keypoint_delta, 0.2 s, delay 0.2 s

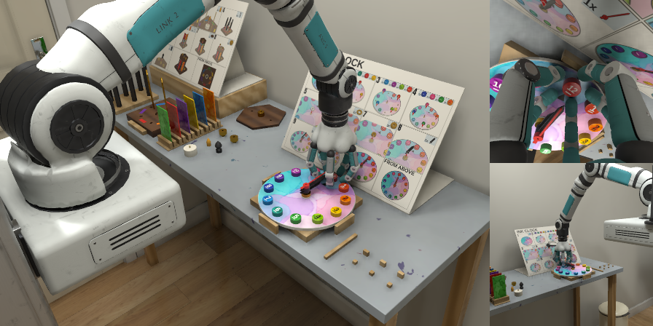R 166 680 950, 0 100 0, 33 0 -94, 38, tips 0 -27 146, 25 -8 147, 16 22 146, -16 22 147, -26 -8 147. Base. Camera 721, -4 55 83, 100 7 0

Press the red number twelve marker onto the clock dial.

R500500500510500470490500529t500514500i494502500m492488500r507491500l511503500
